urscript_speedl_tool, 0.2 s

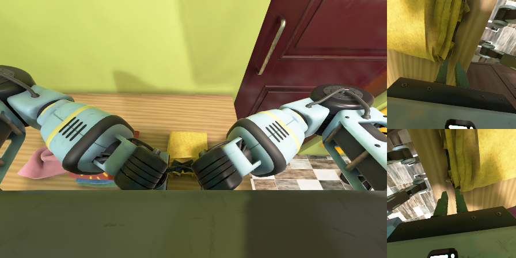R 43 444 107, 1 98 19, 1 -19 98, 18. L -94 443 110, 0 98 20, -2 20 -98, 18. Base. Head 0 56. Camera 485, 0 83 56, 100 0 0

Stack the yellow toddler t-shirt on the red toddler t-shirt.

speedl(in_tool([-0.006, -0.004, -0.069, 0.22, 0.00, 0.00]), a=5) # right
rq_move(212) # right
speedl(in_tool([-0.005, 0.004, -0.068, -0.22, 0.00, 0.00]), a=5) # left
rq_move(213) # left
set_base([0.000, 0.000, 0.00])
set_head([0.00, 0.00])
